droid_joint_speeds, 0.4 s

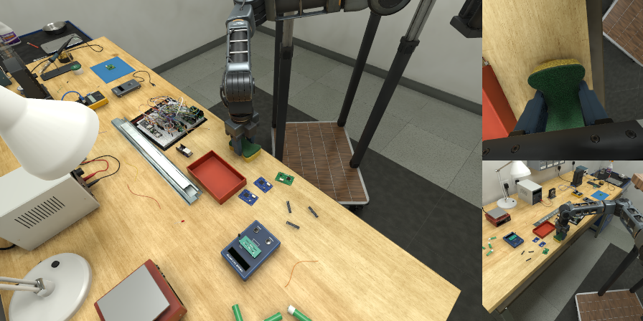R joints 102 85 -101 103 82 -81 -43, 613 -427 18, 0 0 -100, -71 71 0, 45. Torso joints 370. Camera 1158 -374 603, -64 -8 -77, -4 100 -7

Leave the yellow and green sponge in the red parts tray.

[-0.19, -0.02, 0.00, -0.01, -0.01, 0.00, 0.18, 0.54, 0.005]
